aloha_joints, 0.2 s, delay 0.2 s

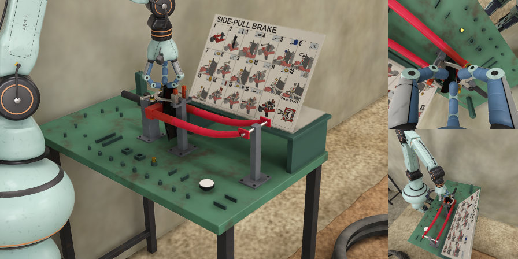R joints 38 6 112 8 55 -130, 320 -239 223, 1 1 -100, 3 100 1, 21, tips 0 -18 132, 16 9 132, -15 9 133. Torso joints 245. Base. Camera -977 -1106 826, 78 46 -43, 50 -87 -3
[0.655, 0.098, 1.961, 0.140, 0.957, -2.274, 0.14, 0.000, -0.018, 0.132, 0.016, 0.009, 0.132, -0.015, 0.009, 0.133, 0.245, 0.000, 0.000, 0.000]

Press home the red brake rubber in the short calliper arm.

[0.673, 0.169, 1.862, 0.124, 0.988, -2.589, 0.14, 0.000, -0.019, 0.132, 0.016, 0.009, 0.132, -0.016, 0.009, 0.133, 0.245, 0.000, 0.000, 0.000]
